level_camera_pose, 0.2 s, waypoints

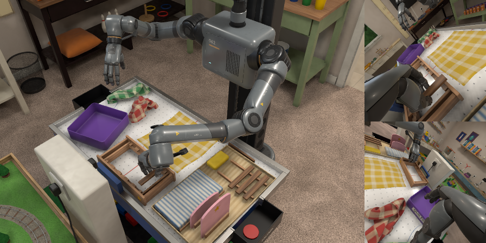R -319 876 1235, 1 100 0, -18 0 -98, 96, tips 17 -13 122, 29 106 123, 6 107 125, -18 107 121. L -144 990 776, 0 100 0, 57 0 -82, 16, tips 17 -31 123, 25 -64 124, 6 -62 124, -14 -59 121. Base. Camera 1070, -3 69 72, 100 4 0
R420719559501600500482500402096t500500500i500500500m500500500r500500500 L464748444500600500557500418016t500500500i500500500m500500500r500500500 B500500500

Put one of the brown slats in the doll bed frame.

L460750443500600499557500418001t501488496i500506498m500503499r500503500
